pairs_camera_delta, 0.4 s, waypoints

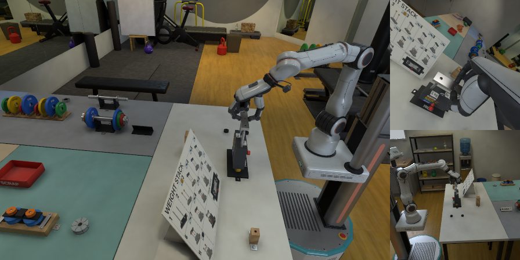R 217 -42 1064, -4 83 55, -99 -9 7, 14, tips 24 42 154, 25 90 156, 9 64 89, -14 61 79, -31 59 72. Base. Camera 807, 3 -83 -56

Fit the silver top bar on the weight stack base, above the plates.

position x=-1 y=+0 z=-2 rotation rx=+0.6 ry=+0.4 rz=-0.5 grip=-14 thumb thumb_x=+1 thumb_y=+13 thumb_z=-5 index index_x=+2 index_y=-13 index_z=-6 middle middle_x=+0 middle_y=-1 middle_z=+1 ring ring_x=+0 ring_y=+0 ring_z=+0 little little_x=+1 little_y=+0 little_z=+0 | base forward=+0 left=+0 turn_left=+0.0
